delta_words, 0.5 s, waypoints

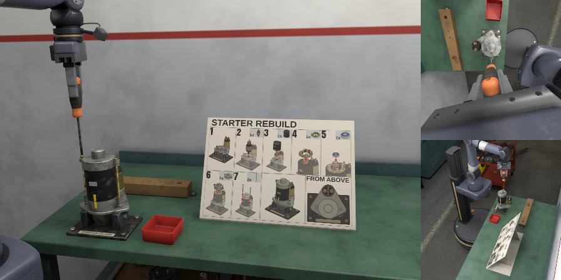R -340 120 906, 0 100 0, 9 0 -100, 31. Camera 495, -1 27 96, 100 2 0

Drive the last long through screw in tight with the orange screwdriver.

R left 2 down 6 away 1 ccw 49 close 9
